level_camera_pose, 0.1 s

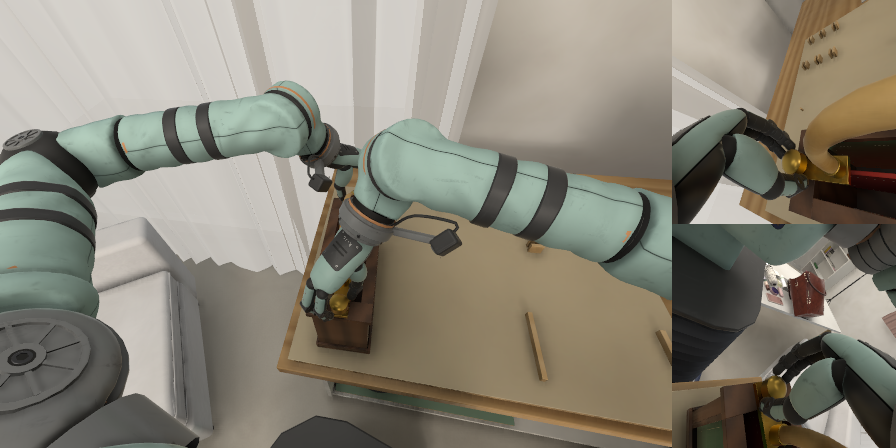R -21 374 182, -1 100 0, -84 -1 -55, 27, tips 13 19 104, 20 59 106, 5 59 105. L 10 375 387, 0 100 0, -83 0 -55, 28, tips 12 -19 105, 20 -59 106, 6 -59 105. Base. Head 27 42. Camera 545, -5 76 65, 100 7 0
R495593296499600500416499445027t500500500i500500500m500500500 L503594347500600500417500445028t500500500i500500500m500500500 B500500500 E500500

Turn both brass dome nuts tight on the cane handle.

R495594296500600500417500445027 L503594347501600500417500444028 E499500
